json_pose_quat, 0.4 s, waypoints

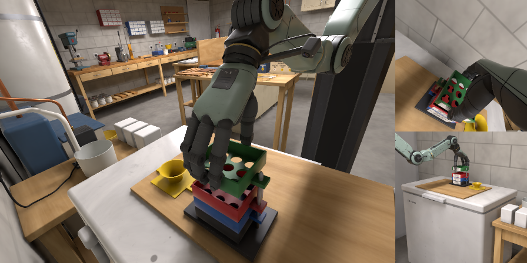R 785 -223 166, 0 0 -100, 99 -14 0, 99, tips 20 -1 148, 27 117 151, 5 117 150, -16 117 146. Camera 1037 -111 373, -72 -51 -46, -53 84 -10
{"arm": {"position": [0.785, -0.223, 0.166], "rotation": [0.001, 0.754, 0.657, -0.001], "gripper": 0.099, "thumb": [0.020, -0.001, 0.148], "index": [0.027, 0.117, 0.151], "middle": [0.005, 0.117, 0.150], "ring": [-0.016, 0.117, 0.146]}}

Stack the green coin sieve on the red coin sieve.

{"arm": {"position": [0.786, -0.223, 0.139], "rotation": [0.002, 0.754, 0.657, -0.001], "gripper": 0.084, "thumb": [0.018, 0.021, 0.149], "index": [0.027, 0.105, 0.152], "middle": [0.005, 0.112, 0.150], "ring": [-0.016, 0.113, 0.146]}}
